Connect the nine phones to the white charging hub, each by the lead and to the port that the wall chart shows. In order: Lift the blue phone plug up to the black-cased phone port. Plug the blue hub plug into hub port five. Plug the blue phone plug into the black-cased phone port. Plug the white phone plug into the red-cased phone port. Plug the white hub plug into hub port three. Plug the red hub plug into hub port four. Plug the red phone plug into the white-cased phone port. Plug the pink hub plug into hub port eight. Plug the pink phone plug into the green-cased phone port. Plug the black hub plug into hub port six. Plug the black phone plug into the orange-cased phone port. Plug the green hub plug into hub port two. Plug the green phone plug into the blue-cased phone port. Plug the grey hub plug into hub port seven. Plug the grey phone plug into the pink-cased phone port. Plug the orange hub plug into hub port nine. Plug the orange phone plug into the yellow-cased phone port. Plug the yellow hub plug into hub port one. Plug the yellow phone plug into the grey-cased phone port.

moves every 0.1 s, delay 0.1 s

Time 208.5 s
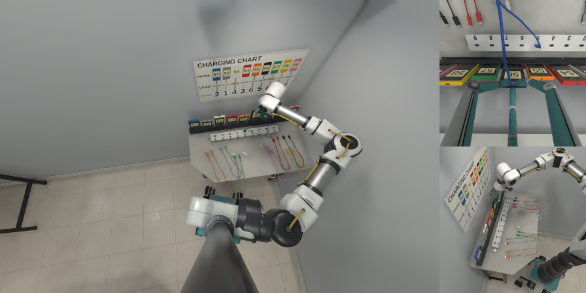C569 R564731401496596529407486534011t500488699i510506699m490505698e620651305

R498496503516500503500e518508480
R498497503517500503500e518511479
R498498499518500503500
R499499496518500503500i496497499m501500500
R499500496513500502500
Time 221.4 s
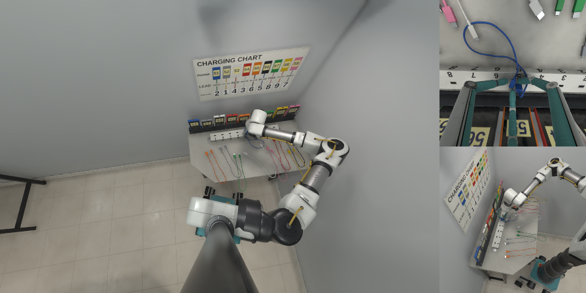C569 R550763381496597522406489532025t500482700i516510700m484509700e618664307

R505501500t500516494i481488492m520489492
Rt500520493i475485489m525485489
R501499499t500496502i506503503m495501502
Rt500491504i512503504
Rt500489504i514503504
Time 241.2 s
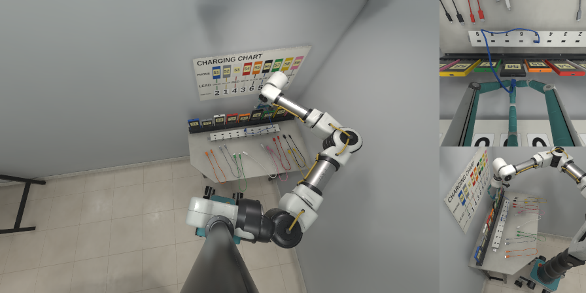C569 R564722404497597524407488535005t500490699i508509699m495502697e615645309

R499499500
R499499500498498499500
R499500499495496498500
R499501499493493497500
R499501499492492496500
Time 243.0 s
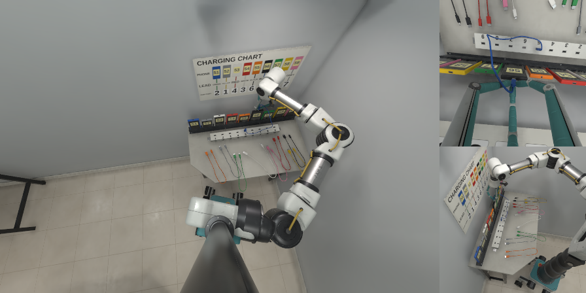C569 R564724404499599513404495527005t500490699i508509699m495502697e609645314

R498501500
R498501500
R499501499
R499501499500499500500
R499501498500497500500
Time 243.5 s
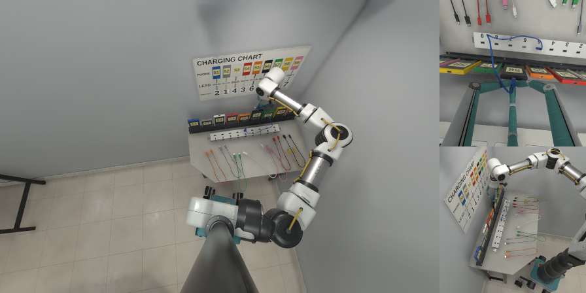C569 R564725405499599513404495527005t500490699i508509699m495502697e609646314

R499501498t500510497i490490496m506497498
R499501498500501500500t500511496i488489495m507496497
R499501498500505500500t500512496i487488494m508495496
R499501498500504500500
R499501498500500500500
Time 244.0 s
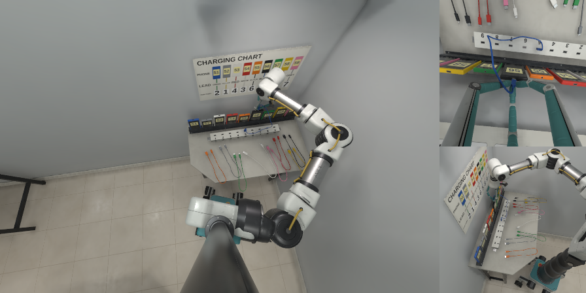C569 R564725405499599513404495528004t500491699i507509699m496502697e609646314

Rm508496497
R498501499
hold
hold
hold
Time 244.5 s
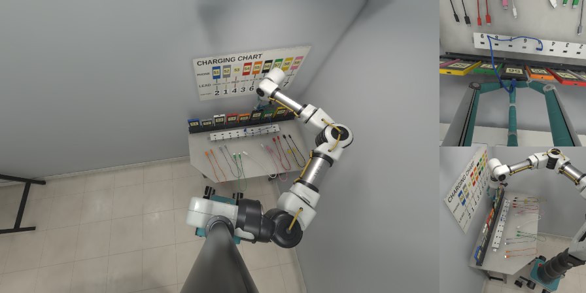C569 R564725405499599513404495527004t500491699i506509699m496502697e609646314

R499499499
hold
hold
hold
hold
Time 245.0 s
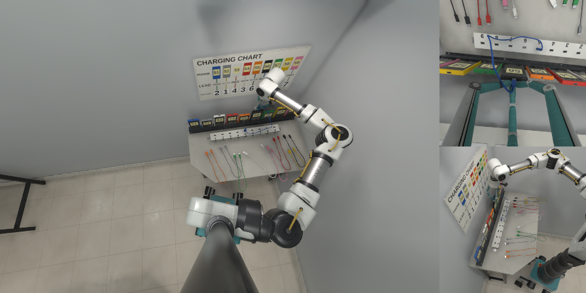C569 R564725404499599513404495527004t500491699i506509699m496502697e609646314

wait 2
R499499499
Rt500513496i487487494m510495496
Rt500513495i486486493
Rt500514495i485486493m511494495
hold
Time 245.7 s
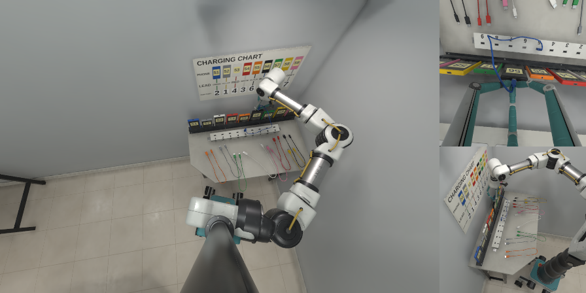C569 R564725404499599513404495527004t500491699i506509699m496502697e609646314

hold
R498501499500501500500
R498502499
R498503499500495499500t500513496i487486494m510495496
R498503499500490499500
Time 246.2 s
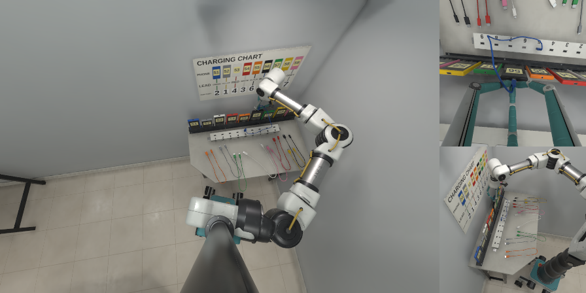C569 R564725404499599513404495527004t500491699i506510699m496502697e609646314

R498503499500494499500
R498504499500502500500
R498504499500504500500
R498504499500500500500
R498504498
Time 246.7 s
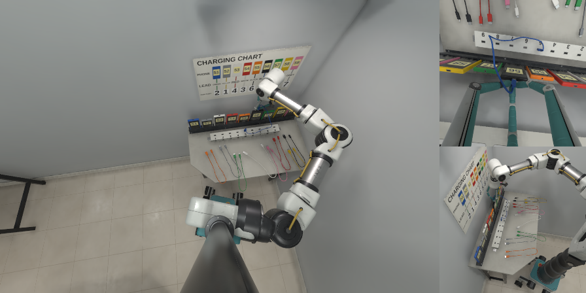C569 R564726405499599514403496524004t500491699i505509699m496502697e609647314

hold
R498504498
hold
hold
R498504498499501500500
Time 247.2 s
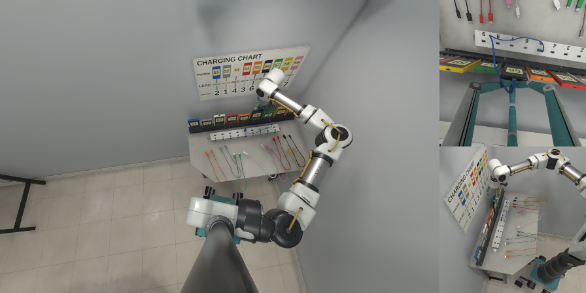C569 R564726405499599514402496522004t500491699i505509699m496502697e609647314

R498504498499502500500
R498505498500498500500
R498505498500494500500
R499505497500497500500
R499505497499503500500
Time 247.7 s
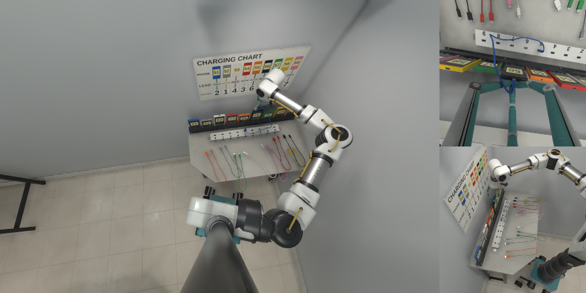C569 R564726405498599514402496519004t500491699i505509698m496501697e610647314

R498505497499501500500
R498505497499496500500
hold
R499506497500500500500
hold
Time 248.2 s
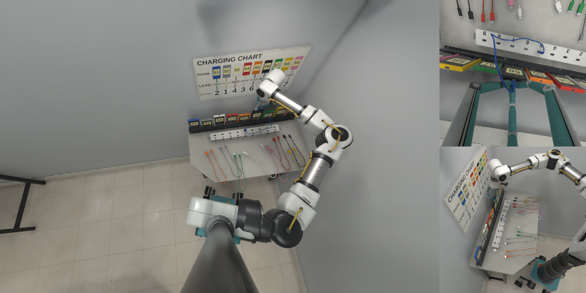C569 R564726404498599514402496517003t500491699i505510698m496501697e610647314

hold
hold
R499505498
hold
hold
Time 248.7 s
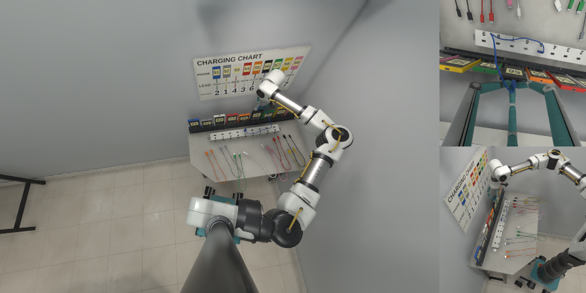C569 R564726404498599514402496519003t500491699i505510698m496501697e610648314

R498504498499502500500
R498503499499503500500
R498501499499504500500e499498500
R499501500500504500500
R499501499
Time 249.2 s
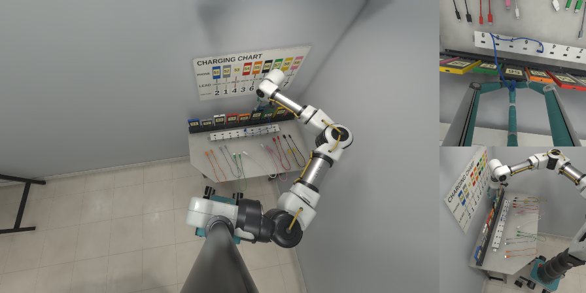C569 R564726404499599514403496522003t500491699i505510699m496501697e610647314

R498501499500502500500
hold
hold
Rm508496497
Rt500511496i490486495m507497497
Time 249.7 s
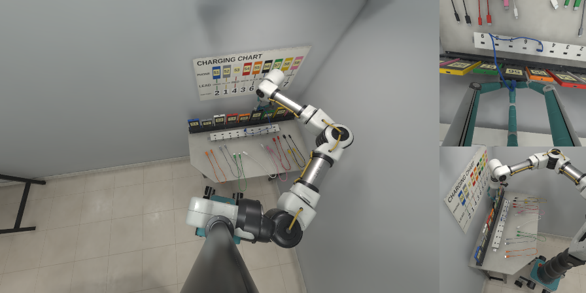C569 R564726404499599514403496525003t500491699i505510699m496501697e610647314

R498501499500502500500t500509497i492488496m505498498
R498501499500504500500t500508497i494489497m503499499
R498501500500505500500t500507498i495490497m502500500
R498501500500506500500t500506498i496490497m501500500
R498501500500506500500i496491498
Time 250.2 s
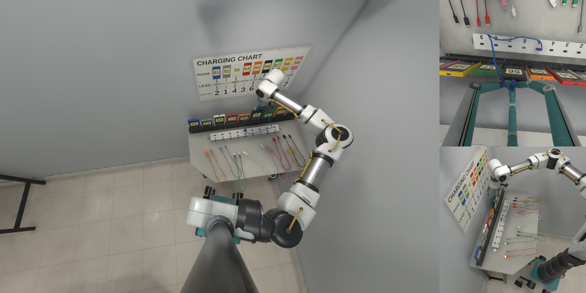C569 R564726404499599514405495529004t500490699i506510699m495502697e610647314

R498502500500506500500m501500500
Rt500505499i496492498m500501500
hold
hold
R498500499i497493498
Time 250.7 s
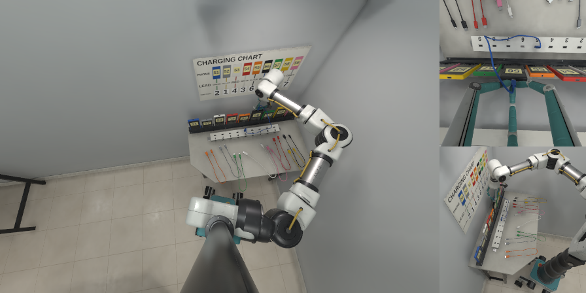C569 R564726404500599514406495534005t500490700i506510699m495503698e609647314

Rt500504499i498495499
R498499500t500501500i499498500
Rt500499500i501500500m499500500
R498500500t500499500i501501500m499501500
Rt500498500i502501500m498501500
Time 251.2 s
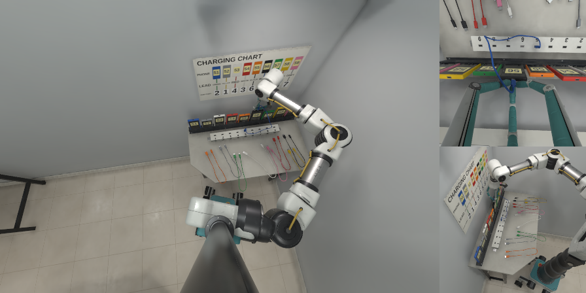C569 R564726404500599514406495534007t500488700i507510699m494503698e609647314

Rt500498500i502501500m497502500
Rt500498500i502501500
Ri501500500
R499498499i502498500m497502501
Ri503497500
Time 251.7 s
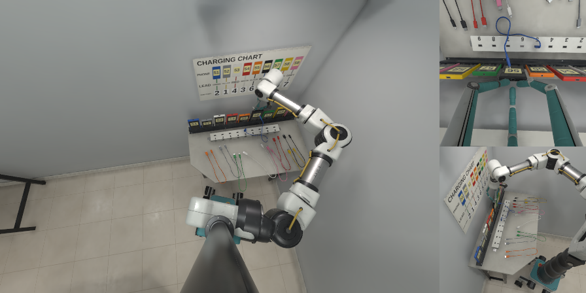C569 R564726404500599514406495534013t500486700i509511699m491505698e609647314

R498497498i502497500m497502501
Ri502498500m498501501
hold
hold
R499499499
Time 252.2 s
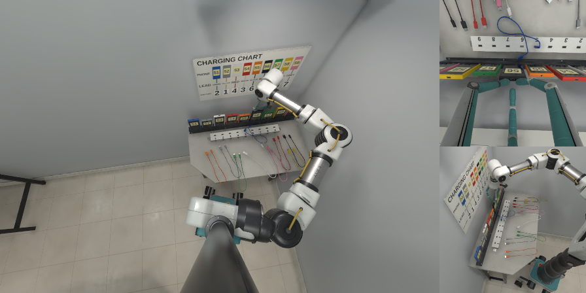C569 R564726404500599514406495534016t500486700i513507699m487507699e609647314

hold
hold
hold
R500498493
R501497486
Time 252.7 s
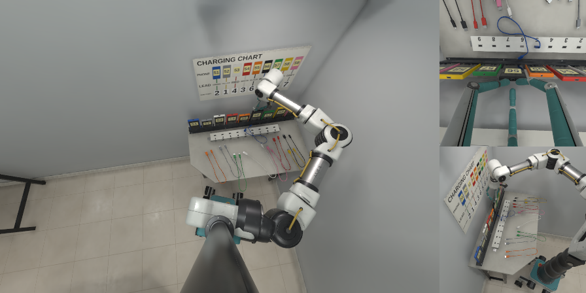C569 R564726404500599514406495534016t500486700i513507699m487507699e609647314

R501497478
R501499472
R500506468e518500485
R498513466
R496521467
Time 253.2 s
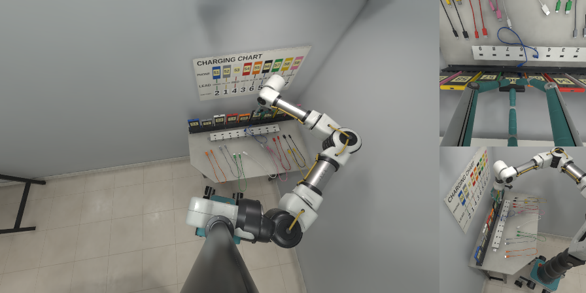C569 R564726394500599514406495534016t500486700i513507699m487507699e615646309

R495526471501500501500
R494530476501500502500
R494531480502501502500
R493528484502501502500
R494523488
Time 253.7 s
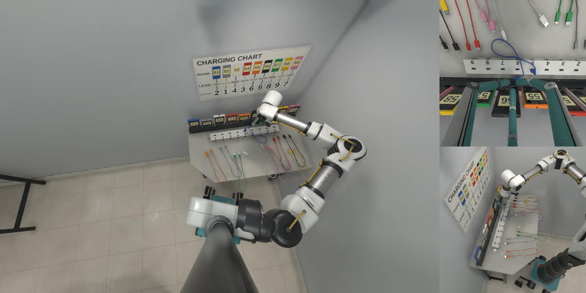C569 R562740383498599516407493535016t500486700i513507699m487507699e622653302

R496514492501500501500
hold
hold
hold
R500503495499498499500
R502508491497497499500e501500499
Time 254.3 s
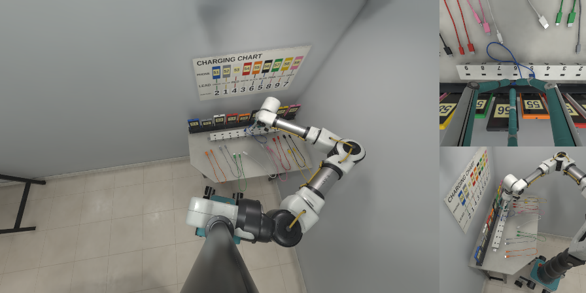C569 R561744381497598517407492535016t500486700i513507699m487507699e623655301

R504515483495494498500
R506520479493493498500
R507523475491491498500
R507525474491491498500
R506523478492492498500
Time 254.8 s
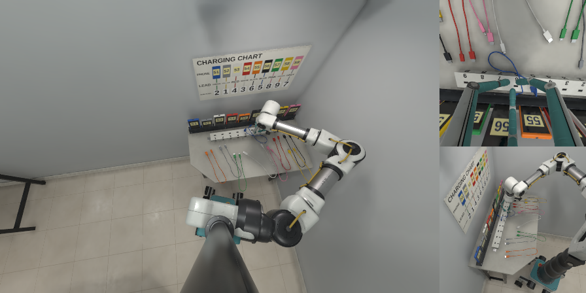C569 R564750374499600509404496528016t500486700i513507699m487507699e624656301

R504523481493494498500
R502520488496496499500
R500518494
R499517498
R499516499e498507501
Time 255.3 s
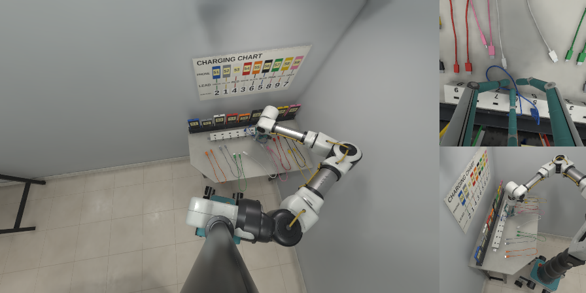C569 R566760366500600501402500519016t500486700i513507699m487507699e624660300

R499513499500500500500e497504503
R499510499e498502502
Re499503501
hold
hold
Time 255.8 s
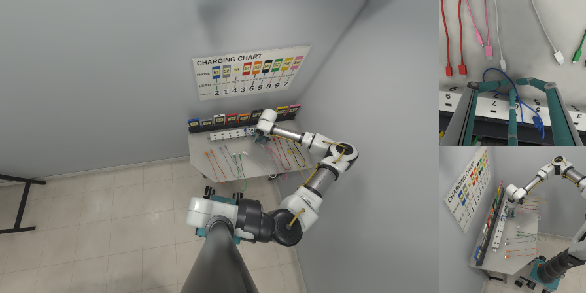C569 R566766366500600500402500519016t500486700i513507699m487507699e623662301

hold
Rt500504499i498499500m502499500
Rt500506499i496498500m504498500
Rt500506500i496498500m504498500
Rt500504500i496498500m504498500
Rt500504500i496498500m504498500
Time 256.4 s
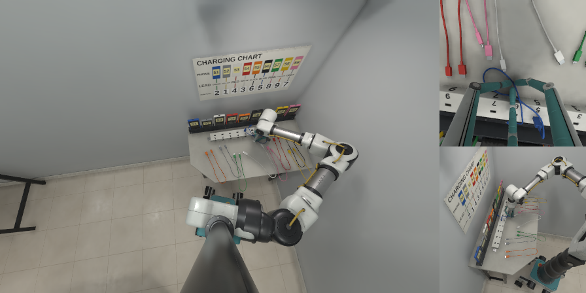C569 R566766366500600500402500519007t500492699i509506699m491505699e623662301

Rt500505500i496498500m504498500
Rt500505500i496497500m505497500
Rt500505500i495497500m505497500
Rt500506499i494496499m506496499
Rt500506499i493496499m507496499
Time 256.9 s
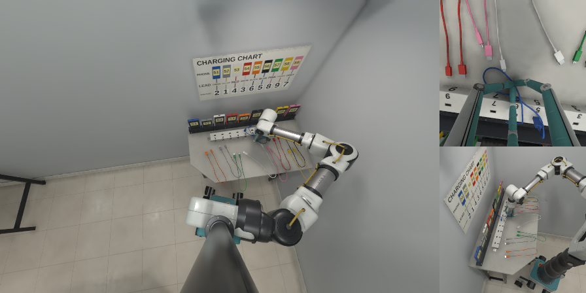C569 R566766366500600500402500519001t500496700i507504701m493504701e623662301

Ri492495498m508495498
Rt500507497i492495496m508495496
Rt500512495i486492493m514492493
Rt500515494i482490492m517490492
hold
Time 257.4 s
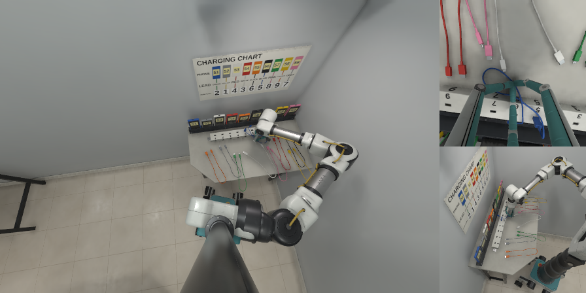C569 R566766366500600500402500519000t500497700i506504701m495504701e623662301

R499498500
R499495500i483489492
R499491499
R499487498
R500483497
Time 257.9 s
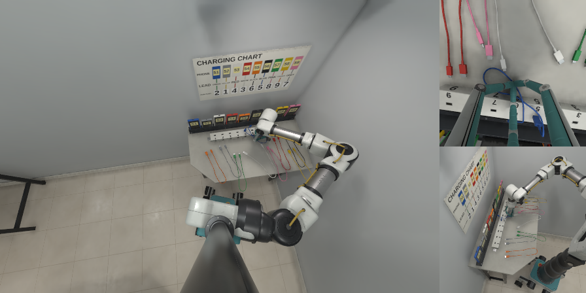C569 R566765366500600500402500519000t500497700i506504701m495504701e623662301

R501479496
R501477495
R501476495
R501479495
R500482496
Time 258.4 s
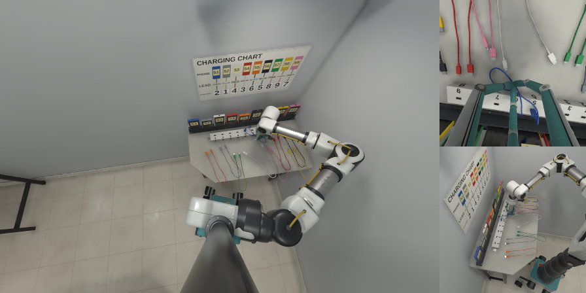C569 R567757365500600501402500519000t500497700i506504701m495504701e625658299

R500488497
hold
hold
R499498499
hold
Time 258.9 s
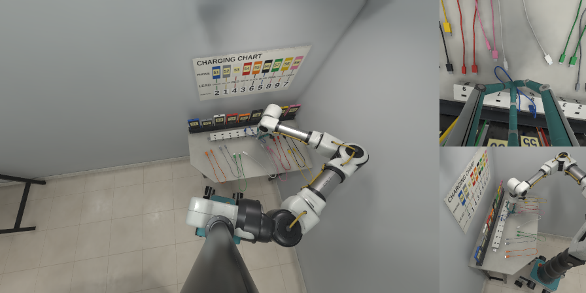C569 R567753364500600500402500519000t500497700i506504701m495504701e626656298

hold
hold
hold
R500496499
R500493498
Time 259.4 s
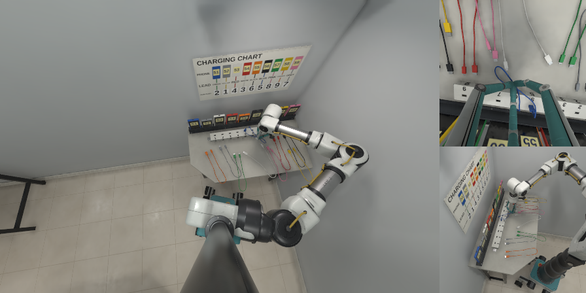C569 R567752364500600500402500519000t500497700i506504701m495504701e626656298

R502488497
R502485496
R503482496
R503483495
R505488494
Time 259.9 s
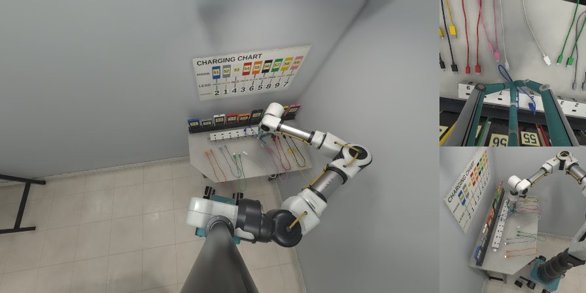C569 R568748363500600501402500519000t500497700i506504701m495504701e628654296

R506493492e505495493
R507499491
R508502490
R509505489
R508505489
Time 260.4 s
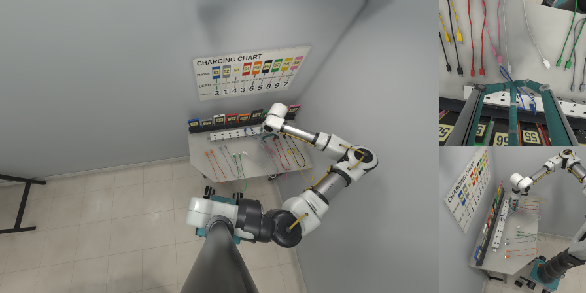C569 R571746360500600500402500519000t500497700i506504701m495504701e630653293

R507504490
R505503493
hold
R500500498
hold
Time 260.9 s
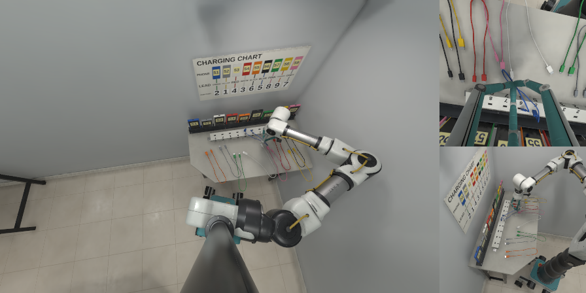C569 R575748357500600500402500519000t500497700i506504701m495504701e633654289

hold
R499502497
R500506496
R500511494
R501515494
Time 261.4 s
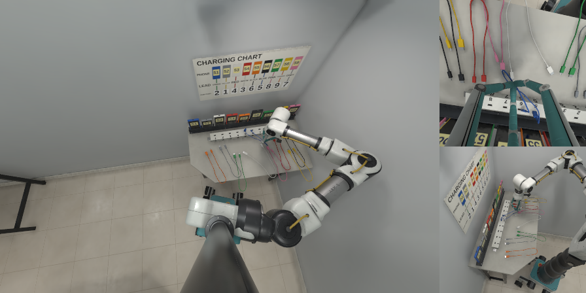C569 R575749356500600500402500519000t500497700i506504701m495504701e633655289

R501517493
R501517493
R501516494
R500515494
R500515496
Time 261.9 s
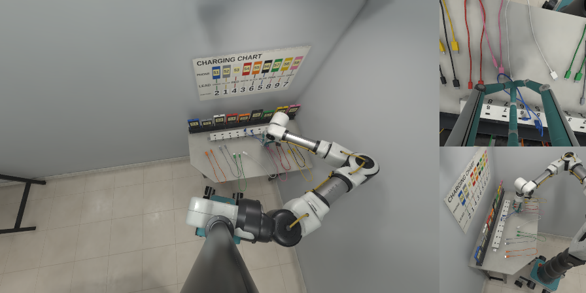C569 R576756354500600500402500519000t500497700i506504701m495504701e633658288

R500515496
R500513496e501504498
R499510497
R499505498
hold
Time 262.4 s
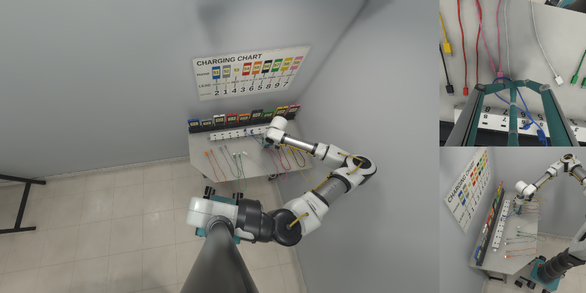C569 R576763353500600500402500519000t500497700i506505701m495504701e633660287

hold
R499499499
hold
hold
R498502499t500518492i478486489m521486489
R498505499t500531484i462477477m537477477
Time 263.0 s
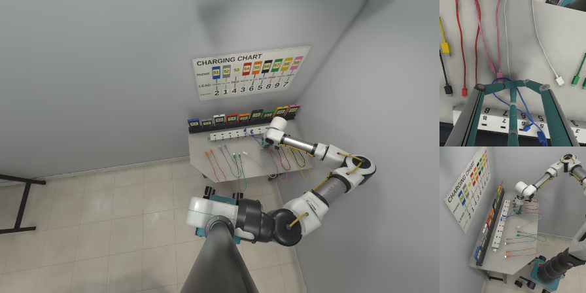C569 R576764353500600500402500519000t500497700i506505701m495504701e633661287

R498508499t500544474i447468460m552468461
R498507499t500545473i446467457m553467458
Rt500530483i459474471m540474472
R499501499t500502496i488489490m512489490
R499498499t500482502i509501498m490501498
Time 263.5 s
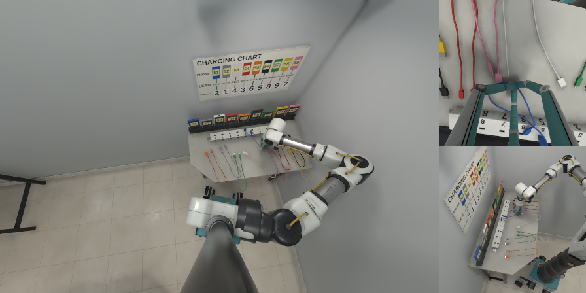C569 R576766353500600500402500519000t500501697i504506701m496506700e633662288

R499495499t500481503i513505500m487505500
R499490499t500482503i514507501m486507501
R499486500t500494501i507504501m494504501
R497481501500501500500t500501500i501500500m499500500
R495477504500502500500i498499500m502499500
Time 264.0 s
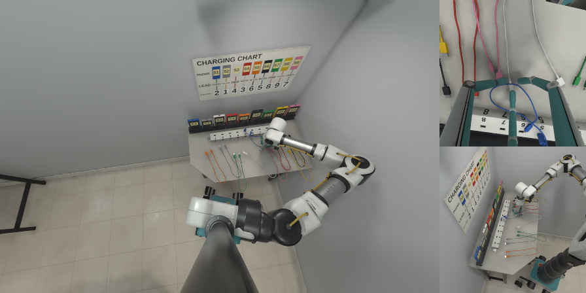C569 R576764353500600500402500519028t500479700i518510699m482510699e633661287

R490473512502505500500
R485472519504507500500
R482473524505509500500e492490513
R481474526505510501500e491490514
R483477523504509501500e492491512
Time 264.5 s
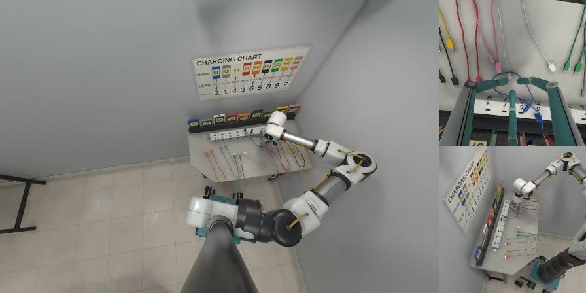C569 R572754358500600504404499526024t500482700i516509699m484509699e632658290

R486482518503508501500e494494509
R491488510
R495494504
hold
hold
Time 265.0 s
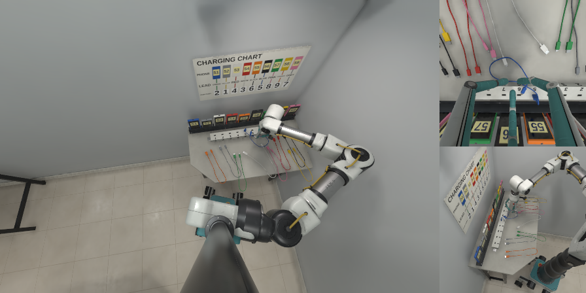C569 R567747366499600508407496536024t500482700i516509699m484509699e629654295

R495500503501504500500t500503500i498499501m502499501
R491501508501508500500t500505499i495497499m505497499
R485502514501515500500t500514495i484491494m516491494
R482504518501519500500t500499500i499500500m501500500
R479504521501523500500t500495502i505503502m495503502
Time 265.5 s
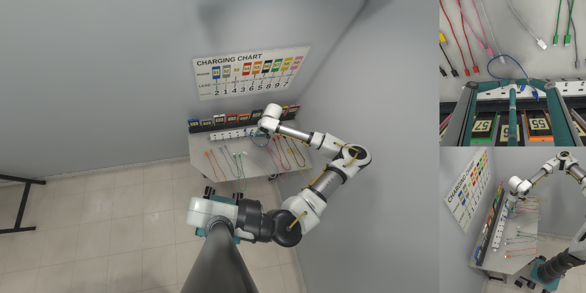C569 R565747368500600509410496543008t500489698i509505697m491505697e627655297

R478505522501524500500
R480504519501521500500
R484503515502516500500
R491500508502509500500
R496499503501504500500e498498502
